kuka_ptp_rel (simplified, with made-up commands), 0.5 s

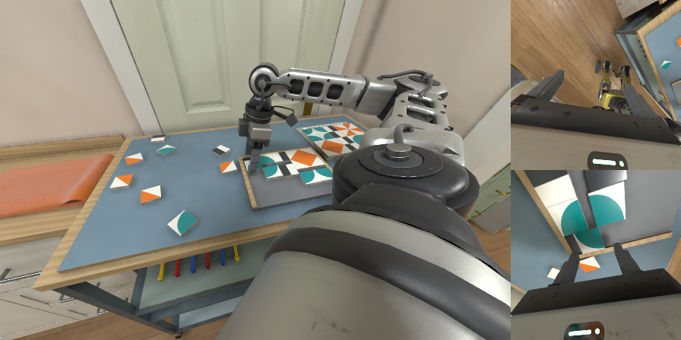R joints 74 94 -68 121 -82 86 -20, 335 -383 69, 11 12 -99, -74 68 0, 63. L joints -8 146 36 74 144 -115 21, 344 299 418, 0 0 -100, 0 -100 0, 110. Torso joints 387. Base. Head -54 41. Camera 89 -68 369, 45 -61 -65, -81 -59 0

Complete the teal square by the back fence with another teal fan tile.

R: PTP_REL {A1 7.40, A2 -16.68, A3 -3.89, A4 7.93, A5 -4.30, A6 7.59, A7 41.92}
L: PTP_REL {A1 0.05, A2 -0.01, A3 -0.02, A4 0.02, A5 0.01, A6 -0.01, A7 -0.01}
